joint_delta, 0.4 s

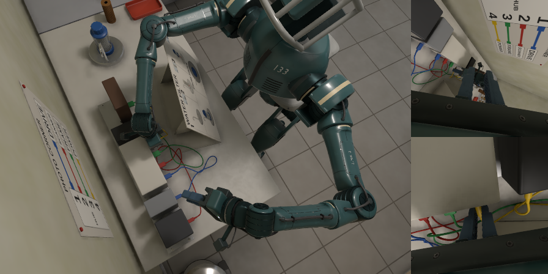R joints 92 17 -111 71 -75 75 -122, 519 -82 59, -12 2 -99, -13 -99 0, 10. L joints 97 59 -79 90 122 -57 -127, 567 206 351, 43 -72 -55, 21 -52 83, 19. Torso joints 348. Base. Camera 643 289 1134, -26 -23 -94, -80 59 7

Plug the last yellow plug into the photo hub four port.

R497494503476503506484490 B500500500
